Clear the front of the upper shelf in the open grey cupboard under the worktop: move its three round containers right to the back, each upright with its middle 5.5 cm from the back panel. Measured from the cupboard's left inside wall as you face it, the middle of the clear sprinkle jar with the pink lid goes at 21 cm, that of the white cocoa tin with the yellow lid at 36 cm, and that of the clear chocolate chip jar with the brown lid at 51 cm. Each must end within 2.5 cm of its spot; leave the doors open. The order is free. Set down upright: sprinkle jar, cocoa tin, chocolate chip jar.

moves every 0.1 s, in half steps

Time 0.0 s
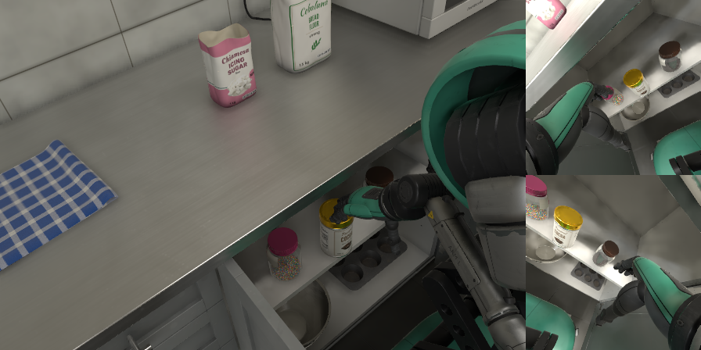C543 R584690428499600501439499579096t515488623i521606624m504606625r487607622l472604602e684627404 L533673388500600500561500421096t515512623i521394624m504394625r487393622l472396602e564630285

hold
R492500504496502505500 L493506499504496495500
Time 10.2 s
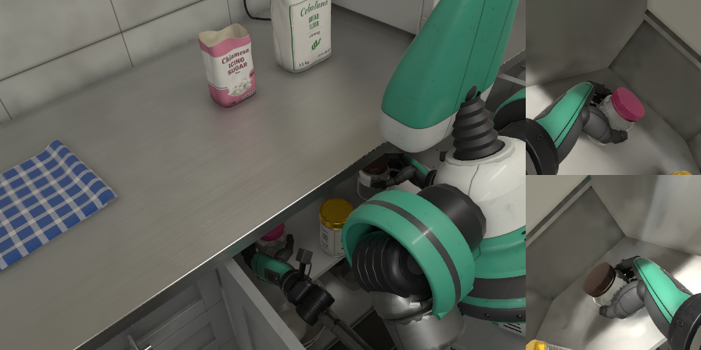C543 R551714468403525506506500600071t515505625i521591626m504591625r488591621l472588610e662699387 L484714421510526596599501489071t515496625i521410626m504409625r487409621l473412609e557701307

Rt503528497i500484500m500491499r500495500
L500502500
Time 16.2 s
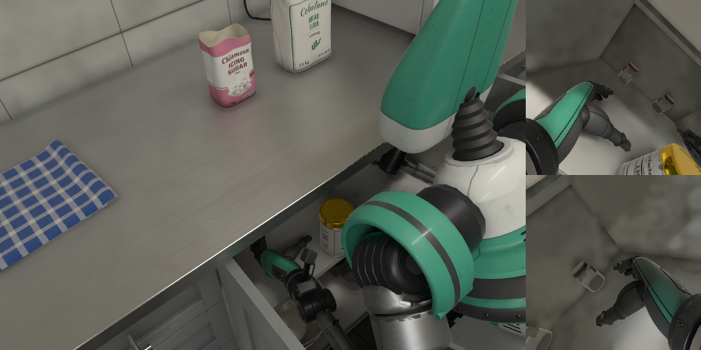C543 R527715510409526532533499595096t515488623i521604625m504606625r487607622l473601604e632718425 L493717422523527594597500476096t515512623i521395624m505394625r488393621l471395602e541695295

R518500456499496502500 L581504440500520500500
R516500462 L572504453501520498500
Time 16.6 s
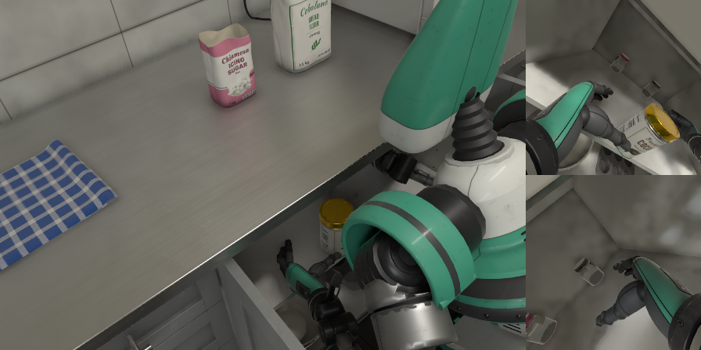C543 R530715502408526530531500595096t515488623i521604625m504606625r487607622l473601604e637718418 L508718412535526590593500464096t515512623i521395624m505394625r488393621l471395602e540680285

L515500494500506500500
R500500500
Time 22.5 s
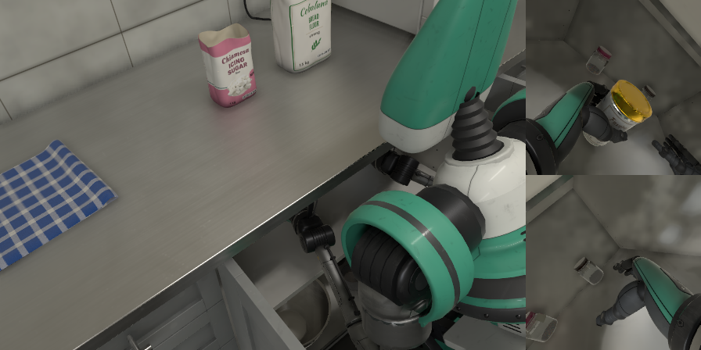C543 R531715501408525530531500595096t515488623i521604625m504606625r487607622l472603603e637718417 L498713466530526592595500469071t514496626i521411626m503410625r487410621l472410609e533718335

L443498598500486500500e443508601
L443498598500486500500e444498599
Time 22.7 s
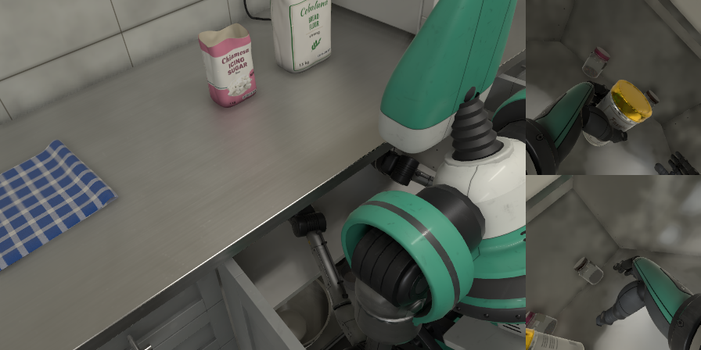C543 R531715501408526530531500595096t515488623i521604625m504606625r487607622l472603603e637718417 L492713476526526593596500473071t514496626i521411626m503410625r487410621l472410609e527719346

L443498598500486500500e443488598
L441500597498488499500e440480598
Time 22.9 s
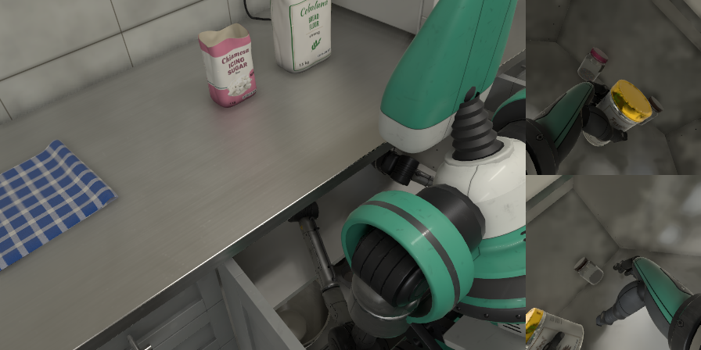C543 R531715501408526530531500595096t515488623i521604625m504606625r487607622l472603603e637718417 L486713487521525594598500478071t514496626i521411626m503410625r487410621l472410609e521718355

L440500595498488499500e437470596
L435500594499488502500e436460593
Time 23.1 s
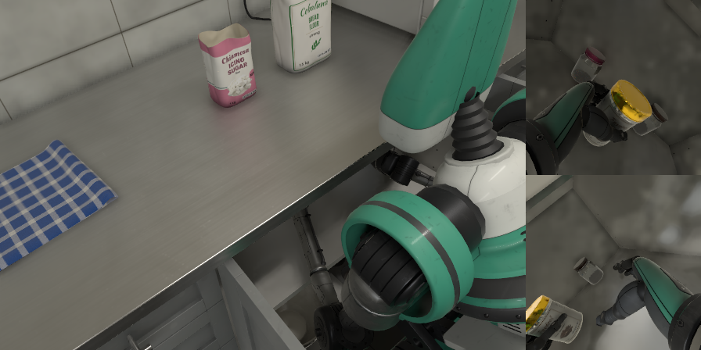C543 R531715501408526530531500595096t515488623i521604625m504606625r487607622l472603603e637718417 L480714496518526595598500482071t514496626i521411626m503410625r487410621l472410609e515716365

L435500591499490502500e442452592
L437504583500490500500t503476500i499513500e465450590
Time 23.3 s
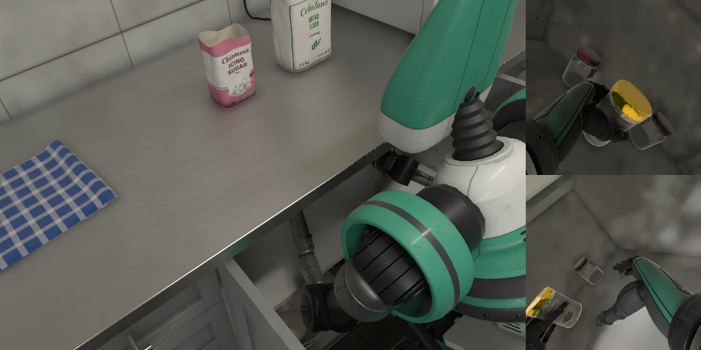C543 R531715501408526530531500595096t515488623i521604625m504606625r487607622l472603603e637718417 L473714506514526596599500485071t514496626i521411626m503410625r487410621l472410609e509711375

L443508572498492499500
L454514558
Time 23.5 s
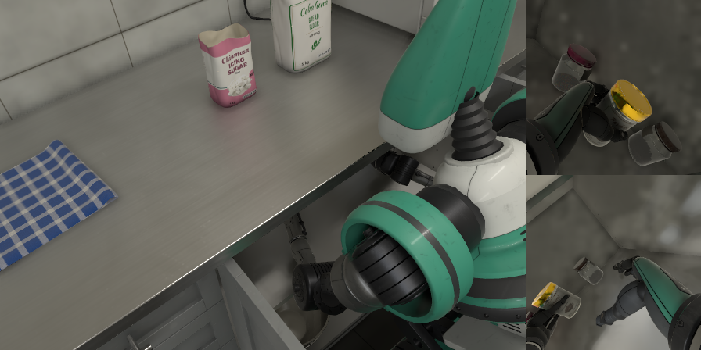C543 R531715501408526530531500595096t515488623i521604625m504606625r487607622l472603603e637718417 L467715514511525596599500488071t515496626i520411626m503410625r487411621l472410609e507706383

L466518544499496502500e503462559
L480522527500496500500e503474541
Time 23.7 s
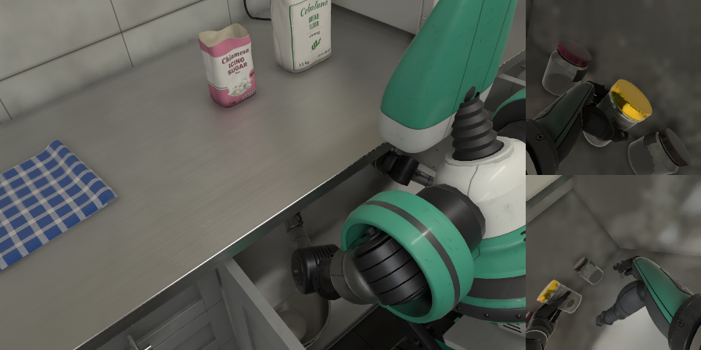C543 R531715501408526530531500595096t515488623i521604625m504606625r487607622l472603603e637718417 L463717519510526596599500489071t515496626i520411626m503410625r487411621l472410609e508702390

L490520512e501484524
L497512503
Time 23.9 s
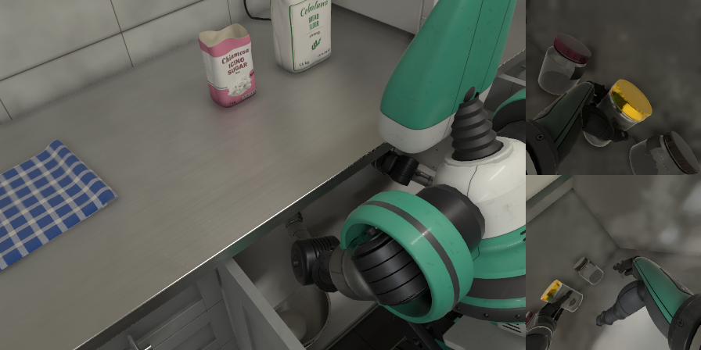C543 R531715501408526530531500595096t515488623i521604625m504606625r487607622l472603603e637718417 L462719521510525596600500490071t516496626i520411626m503410625r487411621l472410609e508700393

L498504499
Lt500476499m501505500
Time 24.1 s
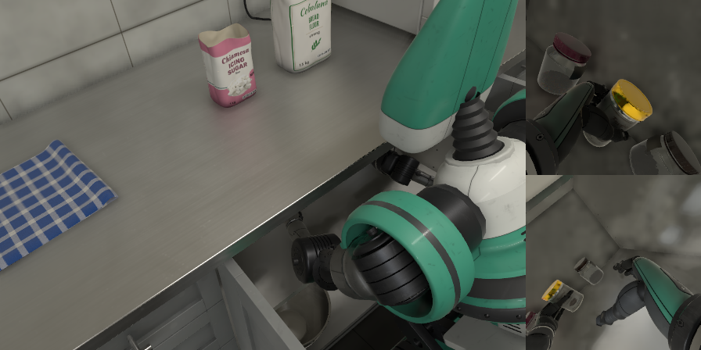C543 R531715501408525530531500595096t515488623i521604625m504606625r487607622l472603603e637718417 L462719521509525596600501490071t516496626i521411626m504410625r487411621l472410609e508700393

hold
hold
Lt498476499
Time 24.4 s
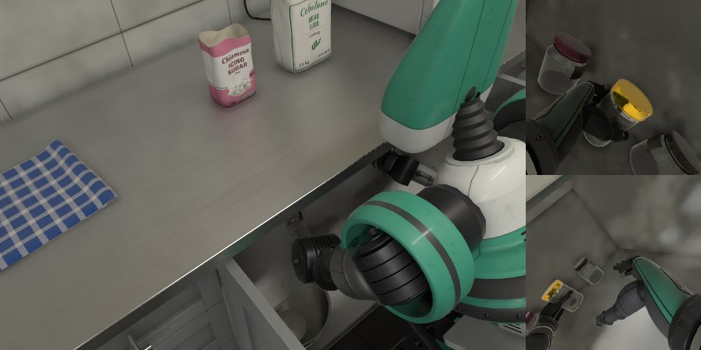C543 R531715501408525530531500595096t515488623i521604625m504606625r487607622l472603603e637718417 L462719521509525596600501490071t516496626i521411626m504410625r488411621l472410609e508700393

hold
hold
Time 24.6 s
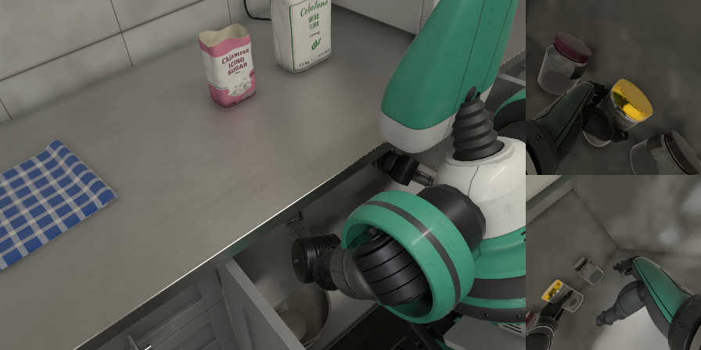C543 R531715501408525530531500595096t515488623i521604625m504606625r487607622l472603603e637718417 L462719521509525596600501490071t516496626i521411626m504410625r488411621l472410609e508700393

L498502499498500499500
L498504499t499486500i500507500m500503500r500503500
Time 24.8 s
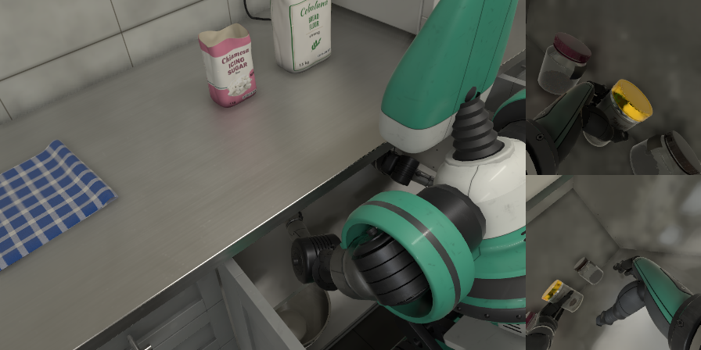C543 R531715501408525530531500595096t515488623i521604625m504606625r487607622l472603603e637718417 L462719521509526596600500490071t516497626i521411626m504410625r488411621l472410609e508700393

L498502499t500498500i500501500m500501500r500501500
Lt500501500i500499500m500499500r500499500l500499500
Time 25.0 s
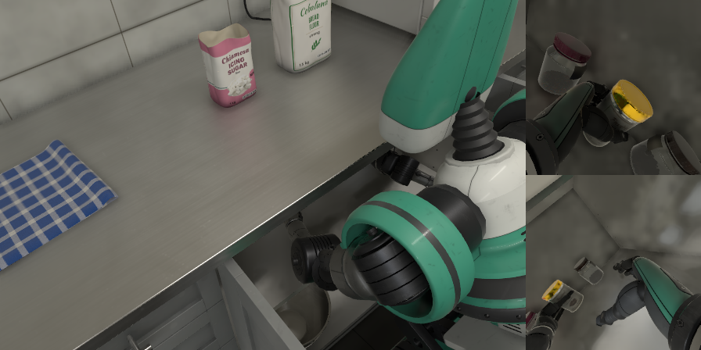C543 R531715501408525530531500595096t515488623i521604625m504606625r487607622l472603603e637718417 L462719521509526596600500490073t515499625i521411626m504410625r488411621l472410609e508700393

L498500499i500498500m500498500r500498500l500498499
Lt500500501i500497500m500497500r500497500l500498499
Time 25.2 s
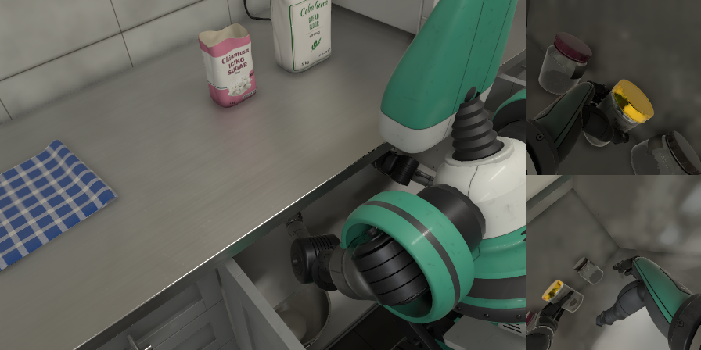C543 R531715501408525530531500595096t515488623i521604625m504606625r487607622l472603603e637718417 L462719521509526596600500490076t516500625i521410626m504409625r488409621l473410609e508700393

Lt500501501i500497500m500497500r500497500l500496499
L502498494500498500500t500508499i499493501m500490500r500490500l500493497e494502492
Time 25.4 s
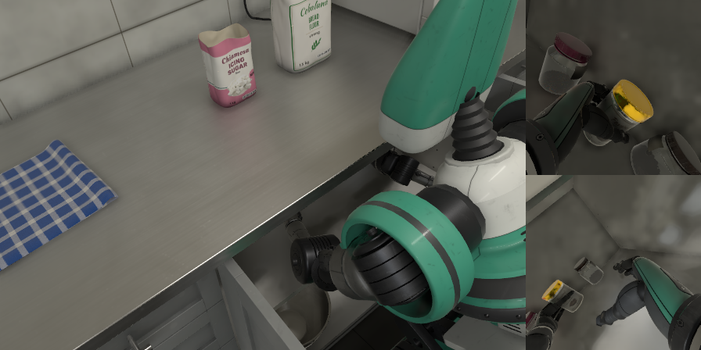C543 R531715501408525530531500595096t515488623i521604625m504606625r487607622l472603603e637718417 L462719521509526596600500491080t515502626i521407626m504406625r488407621l473408608e508700393

L507498479500494500500t500511497i500487498m500486500r500488500l500489495e493516476
L512498461500488500500t500510497m500489500r500491500l499489495e505532460
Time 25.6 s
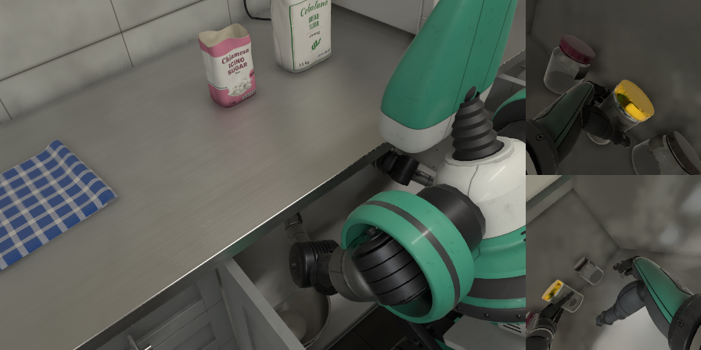C543 R531715501408525530531500595096t515488623i521604625m504606625r487607622l472603603e637718417 L462719518507526596600500493096t516509624i521400626m504396625r488398622l473402605e507701391

L517496444500482500500t500505498i500494498r500493500e519544448
R498498499500502500500 L523492431502480501500l500496498e527548439
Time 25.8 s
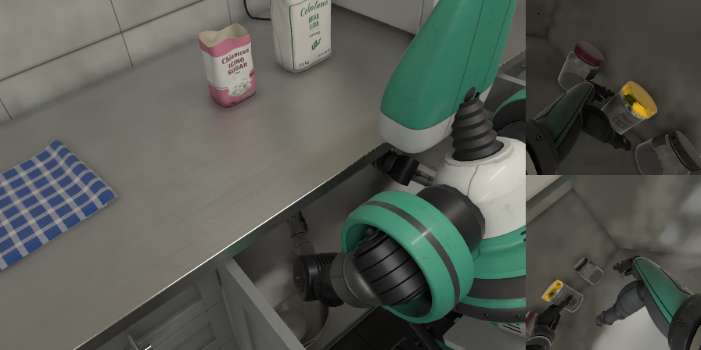C543 R531715501408526530531500595096t515488623i521604625m504606625r487607622l472603603e637718417 L464719512500526596600500500096t516512623i521398625m504394625r488394622l472397603e508705386

L528490416502480501500e533548429
R500498497500504500500e498500499 L529490405500482500500e532546417
